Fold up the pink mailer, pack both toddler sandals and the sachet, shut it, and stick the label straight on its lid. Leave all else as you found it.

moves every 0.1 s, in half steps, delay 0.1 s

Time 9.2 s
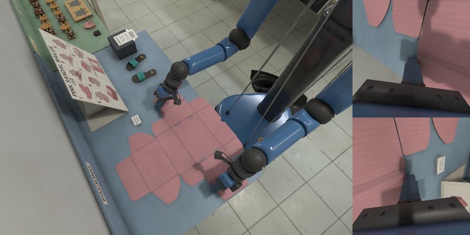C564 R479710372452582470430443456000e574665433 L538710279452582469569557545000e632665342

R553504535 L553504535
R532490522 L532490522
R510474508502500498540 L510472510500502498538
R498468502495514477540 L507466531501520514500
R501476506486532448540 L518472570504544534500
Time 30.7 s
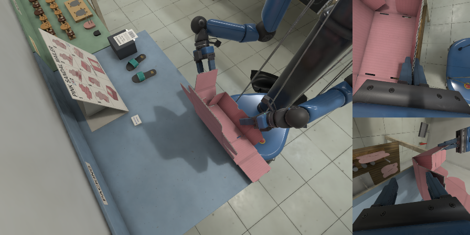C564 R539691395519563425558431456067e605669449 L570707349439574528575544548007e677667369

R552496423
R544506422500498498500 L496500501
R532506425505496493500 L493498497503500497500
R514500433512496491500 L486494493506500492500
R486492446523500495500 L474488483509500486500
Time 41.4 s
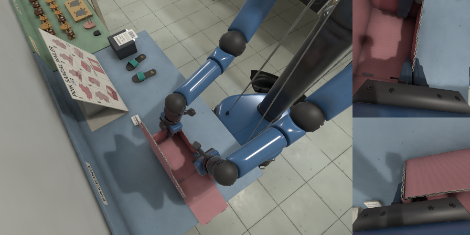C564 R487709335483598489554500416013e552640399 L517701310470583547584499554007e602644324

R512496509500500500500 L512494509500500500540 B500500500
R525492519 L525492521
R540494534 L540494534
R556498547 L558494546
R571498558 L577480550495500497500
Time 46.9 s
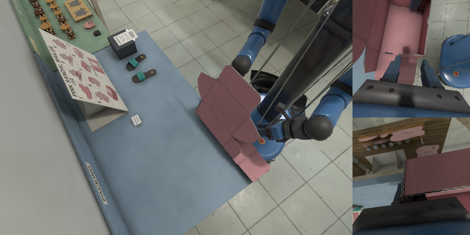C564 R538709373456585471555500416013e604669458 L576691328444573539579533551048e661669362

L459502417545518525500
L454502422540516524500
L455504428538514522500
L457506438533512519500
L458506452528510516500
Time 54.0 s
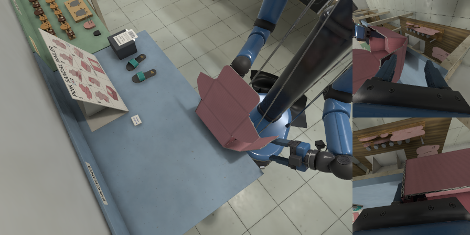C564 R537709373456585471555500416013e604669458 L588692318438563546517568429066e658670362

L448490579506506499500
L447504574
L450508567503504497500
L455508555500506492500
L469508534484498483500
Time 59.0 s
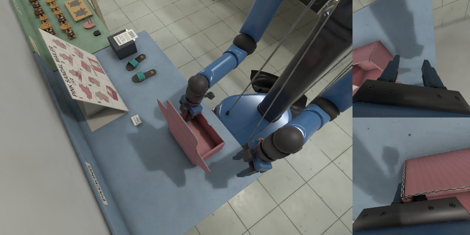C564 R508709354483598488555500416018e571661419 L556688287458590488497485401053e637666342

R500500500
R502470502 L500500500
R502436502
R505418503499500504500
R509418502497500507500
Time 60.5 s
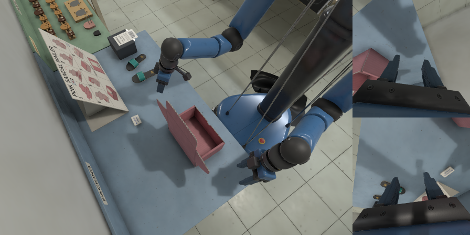C564 R474684390479597509454499411057e554654422 L556688286458590487495484401053e638666341

R413524585500574498500
R416534583500572498500
R420542580500568498500
R427544574500564498500
R455530545500540498500
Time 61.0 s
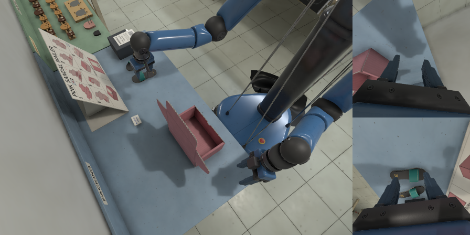C564 R454693411491598519412501453057e535641426 L556688286458590487495484401053e638666341

R485510514
R500500498500500502500
hold
hold
R500500500
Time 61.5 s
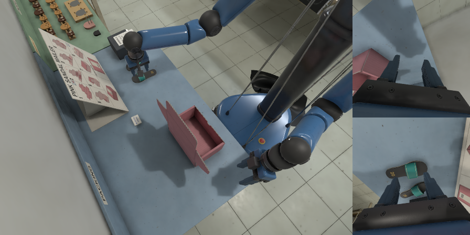C564 R452694413492598519409500458057e533639426 L556688286458590487495484401053e638666341

R498502500
hold
hold
R500498500
hold
hold
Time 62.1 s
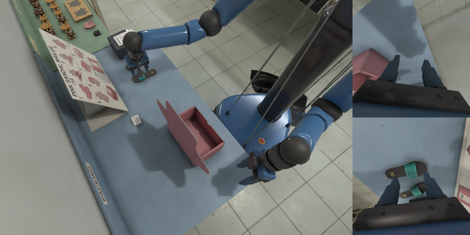C564 R452694413491598519409500458057e533639426 L556688286458590487495484401053e638666341

R497522507500500500494
R496544511498498500500
R494554512
R494550512
R497534507500500500492
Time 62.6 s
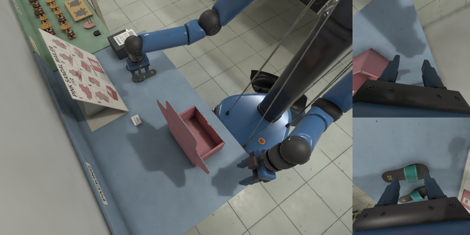C564 R451704415491598518410500457051e532638428 L556688286458590487495484401053e638666341

R499518504500500500460
R498506500500500502460
R500502500500500502468
R500502500500500500500
R502492500
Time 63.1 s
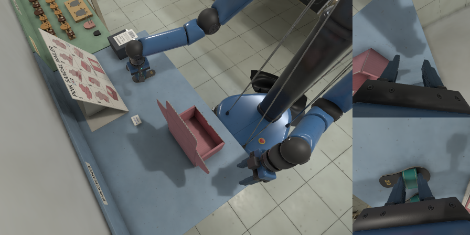C564 R451707415491598519410500457028e531637428 L556688286458590487495484401053e638666341

R508452488500496500500
R520412471500490500500
R546414451500468502500
R570438431501444504500
R584460419503430503500
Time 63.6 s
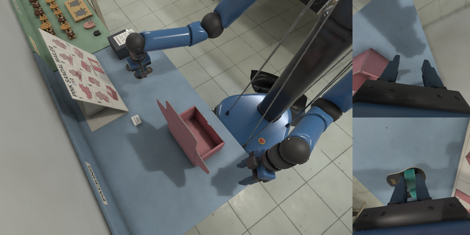C564 R457692407487598517419499442022e542647425 L556688287458590487495484401053e638666341

R589470414503424503500
R593474411503422503500
R592476409503422503500
R589478406502426502500
R585482403502432502500
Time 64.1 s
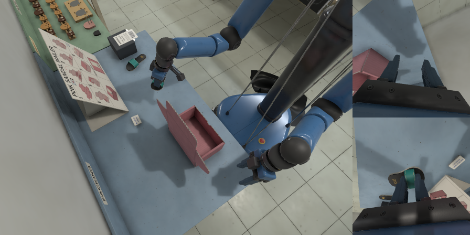C564 R481684383475597505476499403020e559657421 L556688286458590487495484401053e638666341

R579486398502440502500
R577490394500446500500
R569492390500452500500
R565496387500460500500
R562500385500464498500
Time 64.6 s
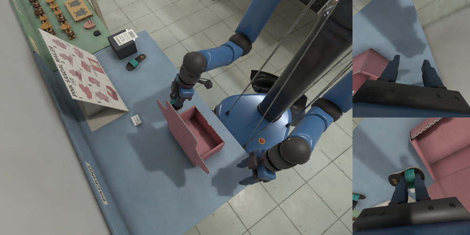C564 R503681351474596492531501405020e566656411 L556688286458590487495484401053e638666341

R560502384500468498500
R557504382500470498500
R553502392500472498500
R534500433498482500500
R511500477498494500500
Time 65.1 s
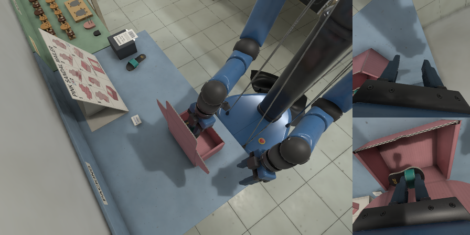C564 R516682324478597487553501415020e568648397 L556688286458590487495484401053e638666341

hold
hold
hold
hold
R495526495502500498500
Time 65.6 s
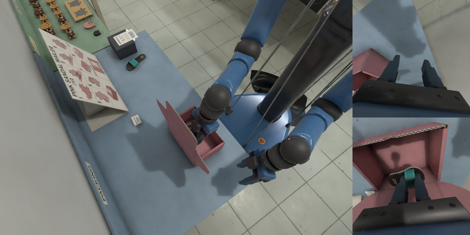C564 R516682323478597486554500416020e568648397 L556688287458590487495484401053e638666342

R490556492503500495500
R488566491503500495500
R488564492502500498500
R490566494502500498500
R493564495
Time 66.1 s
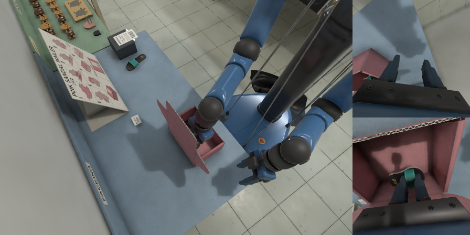C564 R513700321482598489554500416020e566646395 L556688286458590487495484401053e638666341

R495546497
R500526500500500500523
R500510502
hold
hold
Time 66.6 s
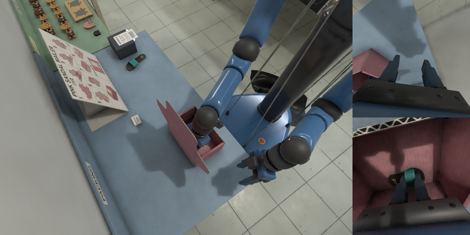C564 R513707320482598489554500416020e565645395 L556688286458590487495484401053e638666341

R500500500
hold
R502490502
R512448508497500503500
R518402516495500507500
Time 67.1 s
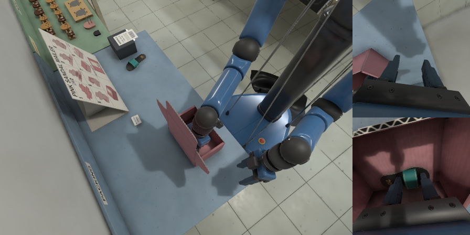C564 R513705321482598489554500416043e566647396 L556688286458590487495484401053e638666341

R512394536495504507500
R498412556497512505500
R474444584499520504500
R452472605500526502500
R441488618500530500500
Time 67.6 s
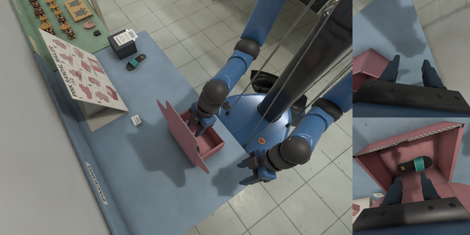C564 R512683336475596487545500411043e568654407 L556688286458590487495484401053e638666341

R436492623500534500513
R433494622502536500500
R430496618502536498500
R423498614502538498500
R418502609502538498500
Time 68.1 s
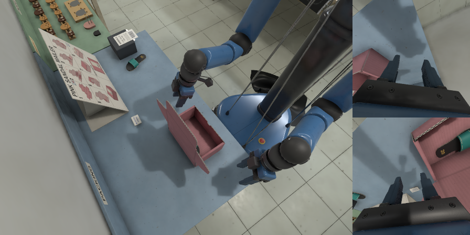C564 R494681368474596495515499401047e563658419 L556688287458590487495484401053e638666341

R414504608500540498500
R413504606500540498500
R413504604502540498500
R415504603502540498500
R415508603500540498500
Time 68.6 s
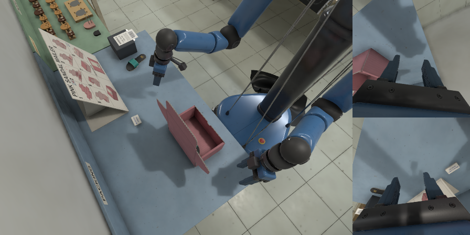C564 R469682401477597506473499404056e551654427 L556688286458590487495484401053e638666341

R414514601500540498500
R416524601500540498500
R420534598500538498500
R423542593500536498500
R426544589500534500500
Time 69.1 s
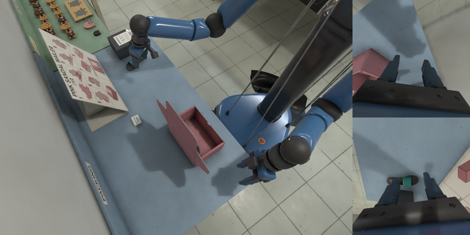C564 R449689426483598512443500418056e535643436 L556688286458590487495484401053e638666341

R450530559500524500500
R482510520
hold
hold
hold
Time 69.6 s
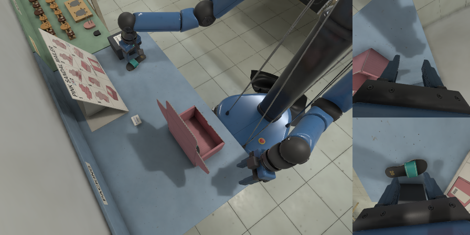C564 R441694436485598514432500427056e529637439 L556688287458590487495484401053e638666341

hold
R498500498
hold
hold
R502498500
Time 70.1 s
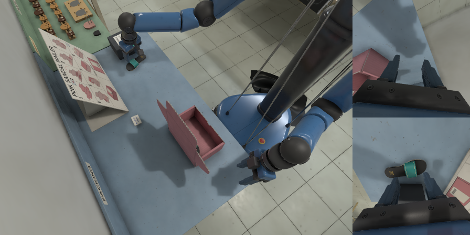C564 R441694436485598514432500427056e529637438 L556688286458590487495484401053e638666341

hold
R500502500
R498518500500498500500
R495540503500496500494
R493552506
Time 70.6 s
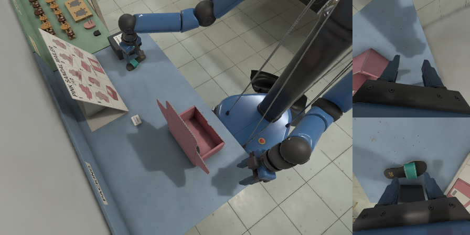C564 R440700436485598514433500425056e528636439 L556688286458590487495484401053e638666341

R491552506500498500490
R493538506
R497522503500500502460
R500510500500500502460
R502502500500500500468
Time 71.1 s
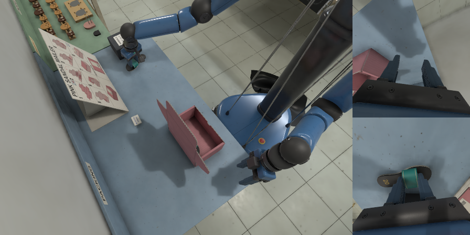C564 R439707437484598514434500425031e525633439 L556688287458590487495484401053e638666341

hold
R500498500
R506470492500498500500
R516432482500496500500
R532416468500492502500
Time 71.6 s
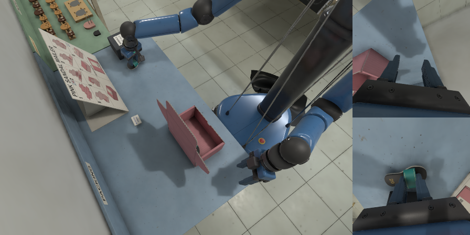C564 R440700435485598514435500424023e529637438 L556688287458590487495484401053e638666341

R555434442500478502500
R575456415500466502500
R584472401500460502500
R589478396500458502500
R591480395500456502500
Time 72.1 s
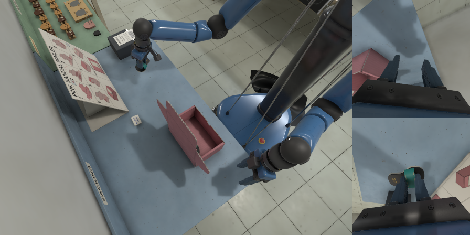C564 R459688413478597508460499408020e546651431 L556688286458590487495484401053e638666341

R591480395500456502500
R591478395500456502500
R591480395501456504500
R589482394500458502500
R589484394502460502500
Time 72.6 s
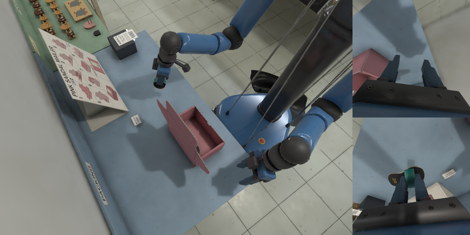C564 R483683384474597499500499400020e560658424 L556688286458590487495484401053e638666341

R588488392500462502500
R588492392500464500500
R588494390500464498500
R585498388500466498500
R583502389500470500500
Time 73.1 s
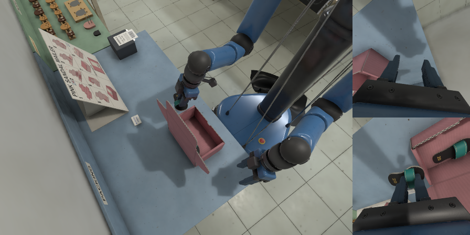C564 R507681354475596492534500406020e569658414 L556688287458590487495484401053e638666341

R583502389500470500500
R583502389500470498500
R574504403500474498500
R543502447
R511498485498496498500
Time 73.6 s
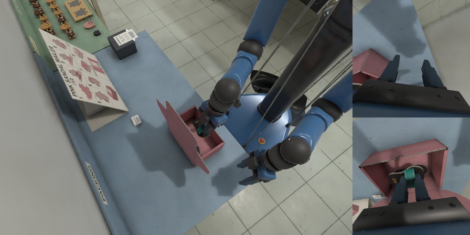C564 R526682328478597487554501416020e574653402 L556688286458590487495484401053e638666341

hold
R497500503
R500508502
R500534502502500498500
R498558502503500495500
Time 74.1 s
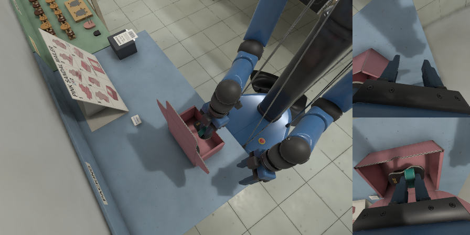C564 R525687328480597487554500416020e573654403 L556688286458590487495484401053e638666342

R497566503
R498566502502500498500
R500566500502500498500
R500560500502500498500
R500544502
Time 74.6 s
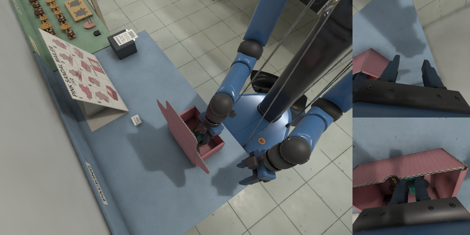C564 R525703328482598489554500416020e574655405 L556688287458590487495484401053e638666341

R502524502500500500523
R502510500
hold
hold
hold
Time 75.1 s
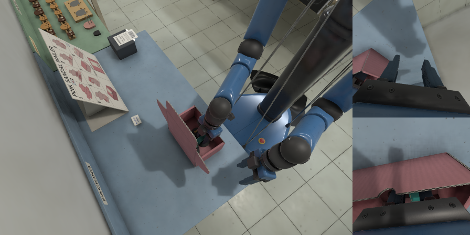C564 R525707329483598489554500416043e574655405 L556688287458590487495484401053e638666341

R500498500
R500482502
R505438505497500505500
R507404511495500507537
R499402523495500507500
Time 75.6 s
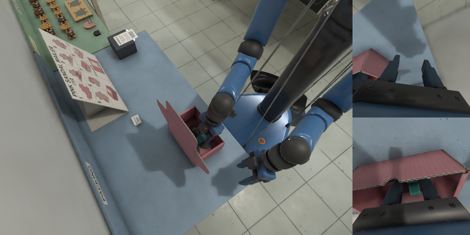C564 R526695330480597487554500416043e575656406 L556688286458590487495484401053e638666341

R484420537495500507500
R462448558497500505500
R441470575499500504500
R429482584499500504500
R424490589498500502500
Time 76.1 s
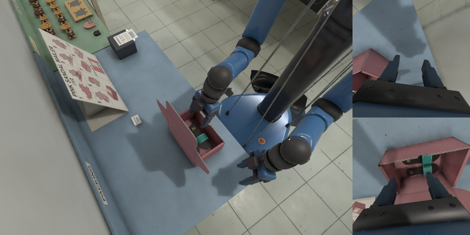C564 R512682349475595483555500416080e573659414 L556688286458590487495484401053e638666341

R423494587497500503500
R421498584497500505500
R415502577497498507500
R411506569496496509500
R405512559494496510500
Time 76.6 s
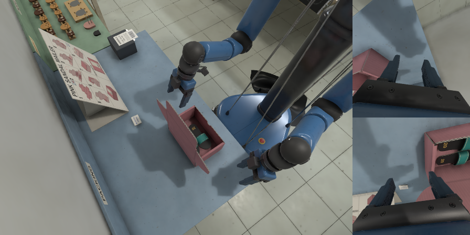C564 R489682370470593479557499418080e567661424 L556688286458590487495484401053e638666341

R403518544494498510500
R404522522494502512500
R406528495494506512500
R409538467494508510500
R411542450494512510500
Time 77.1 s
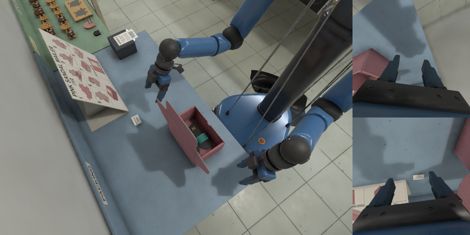C564 R463691371461589475553500415080e556656425 L556688287458590487495484401053e638666341

R413544440494514512500
R425538441494512510500
R459520464495508505500
R489504486
hold
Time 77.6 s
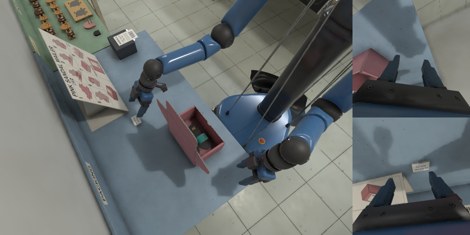C564 R450698362455586476547499412080e546647417 L556688286458590487495484401053e638666341

hold
hold
R499504496500500500497
R498520480500500502500
R494538464
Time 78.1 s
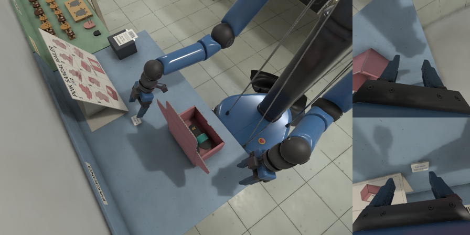C564 R450701359454586476547500412077e545646416 L556688287458590487495484401053e638666341

R493546459500502500497
R492544463
R494532475500500500497
R497516488
R499504496500500502497
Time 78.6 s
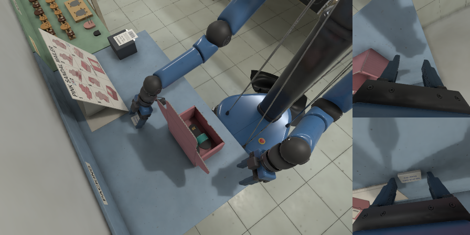C564 R448709352454586476546500411071e539636409 L556688286458590487495484401053e638666341

hold
R502500500500500500497
hold
R500500500500500500497
hold
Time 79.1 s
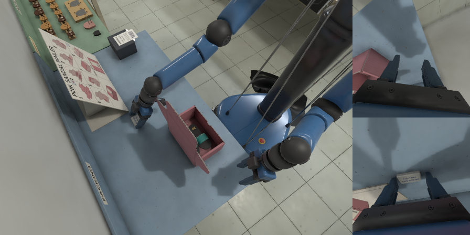C564 R448709352454586476546500411062e539636408 L556688286458590487495484401053e638666341

R500500502500500500497
hold
R500500500500500500497
hold
R498498500500500500497
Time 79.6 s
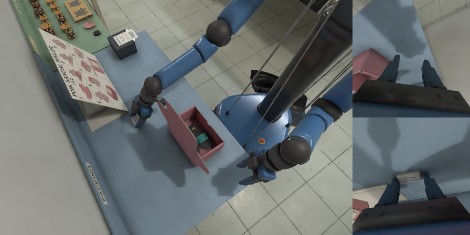C564 R448709352454585476546500411056e539636409 L556688286458590487495484401053e638666341

hold
R500500500500500500497
hold
R502498500500500500497
hold
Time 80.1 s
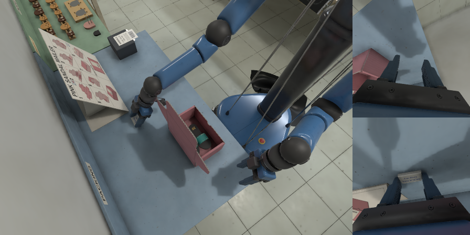C564 R448709352454586476546500411049e539636409 L556688286458590487495484401053e638666341

R500500500
R500500500500500500497
hold
R501496504
R504476518
R508456535
